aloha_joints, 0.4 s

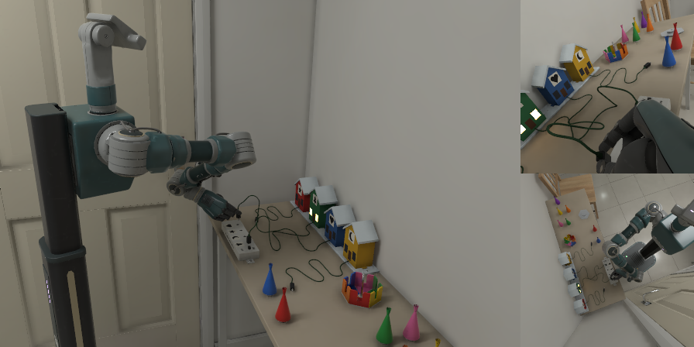R joints 82 -3 -126 101 -130 114 46, 484 12 89, 81 -2 -58, -5 -100 -3, 1, tips 11 35 124, 16 56 126, 7 45 63, -10 43 56, -22 42 51. Torso joints 709. Base. Camera -304 -1276 829, 53 77 -37, 83 -56 3
[1.436, -0.044, -2.201, 1.756, -2.273, 1.993, 0.797, 0.01, 0.011, 0.035, 0.124, 0.016, 0.056, 0.126, 0.007, 0.045, 0.063, -0.010, 0.043, 0.056, -0.022, 0.042, 0.051, 0.709, 0.000, 0.000, 0.000]

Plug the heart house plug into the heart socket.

[1.397, 0.021, -2.163, 1.777, -2.354, 1.883, 0.853, 0.00, 0.013, 0.046, 0.121, 0.018, 0.044, 0.122, 0.007, 0.044, 0.063, -0.010, 0.043, 0.056, -0.022, 0.042, 0.051, 0.709, 0.000, 0.000, 0.000]
